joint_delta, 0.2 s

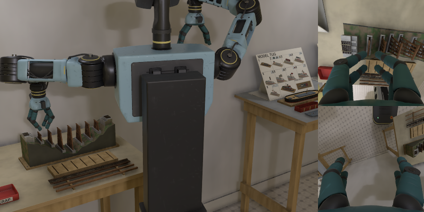R joints 136 40 -121 78 -57 98 121, 508 -257 492, 0 0 -100, 0 100 0, 112, tips 19 -66 131, 19 66 131, -19 66 131, -19 -66 131. L joints 94 74 -113 92 -90 70 -48, 457 437 171, 1 0 -100, 42 -91 0, 17, tips 18 16 131, 19 -17 131, -19 -16 131, -19 16 131. Torso joints 863. Base. Camera -1327 329 881, 92 -21 -34, -23 -97 0

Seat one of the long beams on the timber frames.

R499499500499500500500500 L519543507603472534672501t500501500i500500500m500500500r500500500 B500500500
